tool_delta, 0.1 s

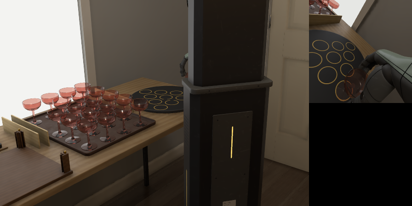R 186 608 2024, 0 100 0, -84 0 54, 90, tips 19 1 149, 31 110 150, 8 111 150, -14 48 78. Camera 1509, -1 35 94, 100 3 0

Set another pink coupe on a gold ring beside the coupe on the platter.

R500500496500500500499t500500500i500500500m500500500r500500500
